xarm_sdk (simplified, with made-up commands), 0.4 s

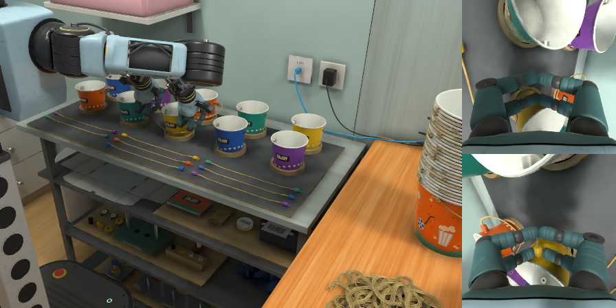R 512 -239 71, 50 10 -86, -87 7 -49, 0, tips 19 -7 108, 19 7 108, -19 12 109, -19 -13 109. L 490 -76 92, 51 20 -84, 85 4 53, 0, tips 19 4 109, 19 -7 111, -19 -6 110, -19 6 109. Base. Camera -575 -1010 707, 75 44 -50, 51 -86 1
right.set_servo_cartesian([511.7, -239.5, 71.0, -150.2, 7.1, -90.8])
right.set_gripper_position(0)
right.move_thumb(18.6, -6.7, 107.9)
right.move_index(18.6, 7.1, 108.1)
right.move_middle(-18.6, 11.6, 108.7)
right.move_ring(-18.6, -12.9, 109.5)
left.set_servo_cartesian([490.1, -76.0, 92.4, 147.9, -8.6, 98.0])
left.set_gripper_position(0)
left.move_thumb(18.6, 3.7, 109.5)
left.move_index(18.6, -6.9, 111.3)
left.move_middle(-18.6, -6.3, 110.1)
left.move_ring(-18.6, 5.8, 108.8)
base.move(0.0, 0.0, 0.0)

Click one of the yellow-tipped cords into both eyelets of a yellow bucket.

right.set_servo_cartesian([511.8, -239.5, 70.7, -150.2, 7.1, -90.9])
right.move_thumb(18.6, -6.0, 107.5)
right.move_index(18.6, 6.2, 106.8)
right.move_middle(-18.6, 9.0, 108.1)
right.move_ring(-18.6, -8.9, 108.0)
left.set_servo_cartesian([490.5, -75.9, 92.5, 147.8, -8.7, 97.9])
left.move_thumb(18.6, -1.1, 106.1)
left.move_index(18.6, 1.6, 105.2)
left.move_middle(-18.6, -0.9, 106.4)
left.move_ring(-18.6, 1.6, 106.2)
base.move(0.0, -0.1, 0.0)
